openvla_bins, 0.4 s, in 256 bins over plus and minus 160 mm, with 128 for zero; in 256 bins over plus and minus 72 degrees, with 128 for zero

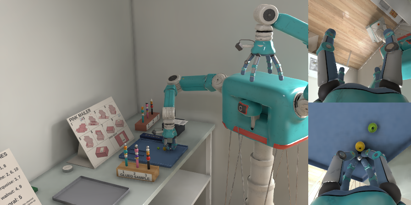R 92 262 1997, 5 95 31, 62 -28 73, 17, tips 0 -15 124, 15 0 123, 0 15 123, -15 0 123. L 390 -101 1263, 3 95 31, -75 -18 64, 126, tips 0 73 123, 73 0 123, 0 -73 123, -73 0 123. Base. Camera 1713, -4 -95 -31

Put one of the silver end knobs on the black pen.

129 129 128 128 128 128 0 128 130 127 126 128 127 128 126 127 130 128 127 128 128 128 128 128 128 255 128 128 128 128 128 128 128 128 128 128 128 128 128 128 128
